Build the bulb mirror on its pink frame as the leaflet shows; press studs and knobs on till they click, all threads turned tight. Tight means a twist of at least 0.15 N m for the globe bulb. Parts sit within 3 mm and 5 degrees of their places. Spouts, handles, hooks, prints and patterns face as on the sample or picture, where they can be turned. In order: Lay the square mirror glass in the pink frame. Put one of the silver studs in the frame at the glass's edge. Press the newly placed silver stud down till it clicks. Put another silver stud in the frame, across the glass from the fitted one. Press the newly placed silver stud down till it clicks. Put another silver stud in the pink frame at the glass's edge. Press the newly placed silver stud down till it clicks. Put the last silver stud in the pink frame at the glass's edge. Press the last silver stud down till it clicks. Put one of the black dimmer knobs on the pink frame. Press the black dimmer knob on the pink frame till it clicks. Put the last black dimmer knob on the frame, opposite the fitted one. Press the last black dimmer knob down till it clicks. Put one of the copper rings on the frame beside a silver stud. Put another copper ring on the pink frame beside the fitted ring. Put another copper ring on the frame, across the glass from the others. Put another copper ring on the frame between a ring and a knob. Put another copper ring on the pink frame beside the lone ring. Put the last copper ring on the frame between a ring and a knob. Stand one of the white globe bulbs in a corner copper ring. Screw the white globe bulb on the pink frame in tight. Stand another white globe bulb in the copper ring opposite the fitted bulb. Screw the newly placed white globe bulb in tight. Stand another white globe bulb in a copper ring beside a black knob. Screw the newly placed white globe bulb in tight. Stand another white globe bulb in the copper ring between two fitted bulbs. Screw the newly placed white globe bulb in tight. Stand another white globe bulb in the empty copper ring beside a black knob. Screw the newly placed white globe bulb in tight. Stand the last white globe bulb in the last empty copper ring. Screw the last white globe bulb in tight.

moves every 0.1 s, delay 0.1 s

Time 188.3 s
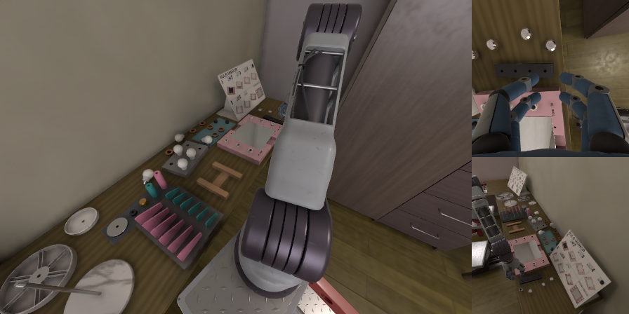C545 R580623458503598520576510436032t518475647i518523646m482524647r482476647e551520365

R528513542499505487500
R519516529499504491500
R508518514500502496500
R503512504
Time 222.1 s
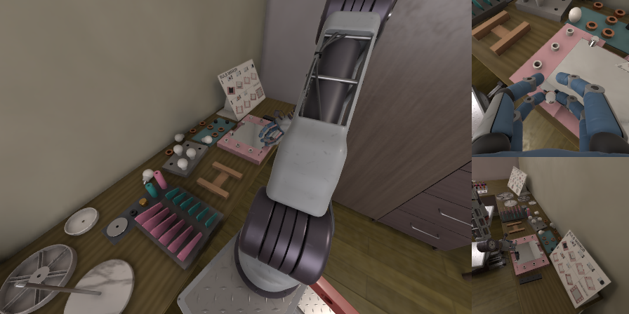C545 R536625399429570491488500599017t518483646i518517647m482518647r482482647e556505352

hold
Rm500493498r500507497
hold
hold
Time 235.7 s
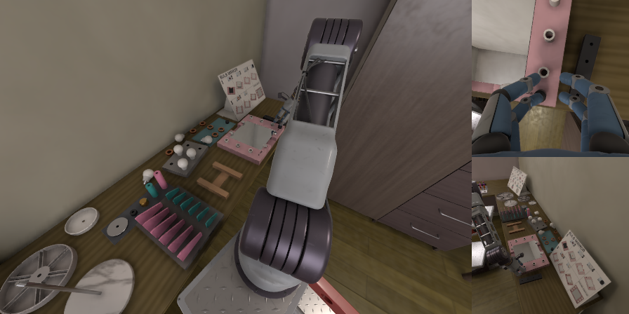C545 R564626448465593513539501592029t518477646i518523646m482522646r482479644e555520364

R498498500
R493486499502497499500t500499500r500494505
R471479493502491496500r500493503
R449479487503485493500r500500499
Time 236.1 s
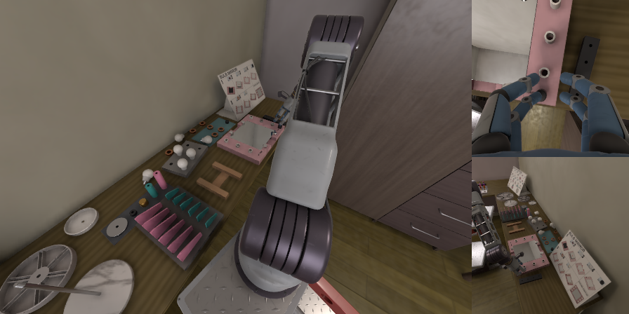C545 R559621447467594512534499594032t518476646i518524646m482524647r482474650e551515361

R436486486502482492500r500502497
R433493489501481491500
R431497497501480491500
R432499504501479492500
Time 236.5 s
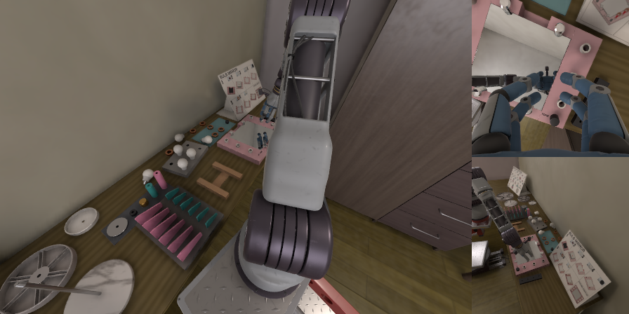C545 R530617442477597507505494600032t518476646i518524646m482524647r482476647e533505359

R433502513500479492500
R435504520499480492500
R437508527499481493500
R441514531498482494500
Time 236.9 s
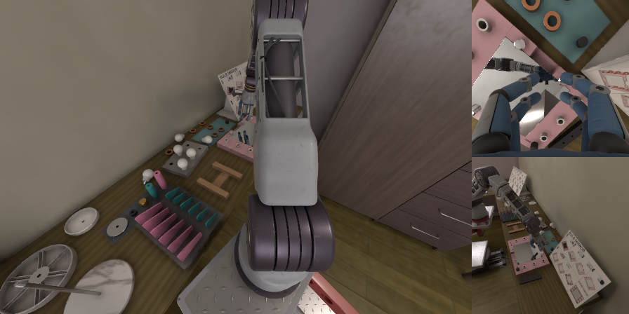C545 R502619450487599501474496596032t518476646i518524646m482524647r482476647e515513366

R449522530498484495500
R458526526499486496500
R475524517500491498500
R489520508
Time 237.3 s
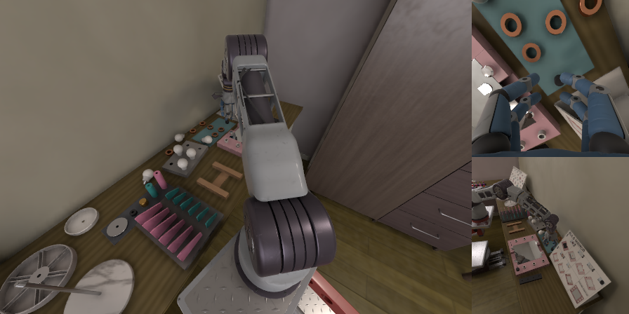C545 R484629461494600496455501589032t518476646i518524646m482524647r482476647e503536375

R498511503
R499505500500500500500
hold
hold
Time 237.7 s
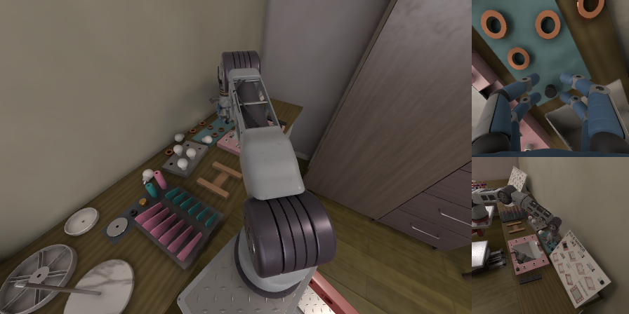C545 R483632461494600496454501589032t518476646i518524646m482524647r482476647e503538376

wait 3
R501504501
R502509501
R501512501
R500511500
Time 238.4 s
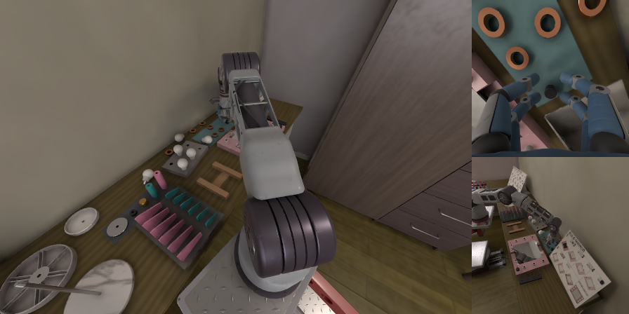C545 R484634462494600496455501589032t518476646i518524646m482524647r482476647e503540376

R500508500
hold
hold
hold
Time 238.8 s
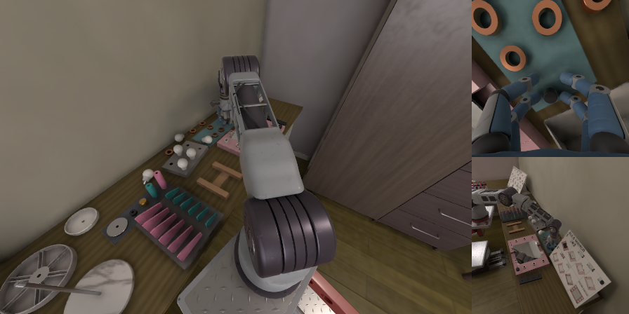C545 R484637462494600496454501589032t518476646i518524646m482524647r482476647e503541377

hold
Rt500501500i500499500m500498500r500502500
Rt500505500i500496500m500495500r500505500
R500500500501500501500
Rt500505500i500496500m500495500r500505500
R500499500500500500500t500503499i500496499m500495499r500505499
Rt500511496i500484494m500484494r500517494
